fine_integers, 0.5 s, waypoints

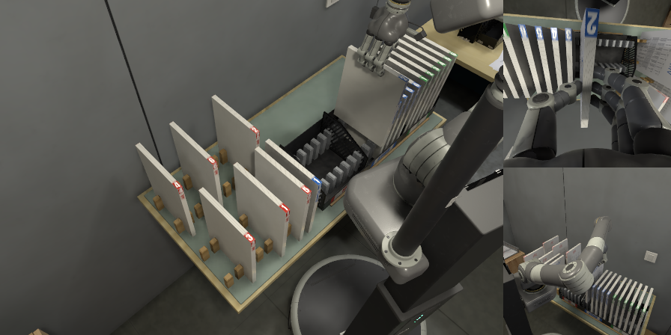R 448 -116 442, -3 9 -100, -31 95 9, 10, tips 0 -19 175, 30 15 178, 0 15 178, -30 14 178. Base. Camera -269 612 1261, 53 -23 -82, -42 -91 -2
44755,-11561,44199,4880,-30879,-1415,1032,0,-1864,17544,3034,1510,17788,0,1498,17786,-3034,1440,17791,0,0,0

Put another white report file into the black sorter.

44698,-11819,43117,4855,-30889,-1353,0,0,143,16644,3034,476,17433,0,514,17423,-3034,67,17213,3,-5,0
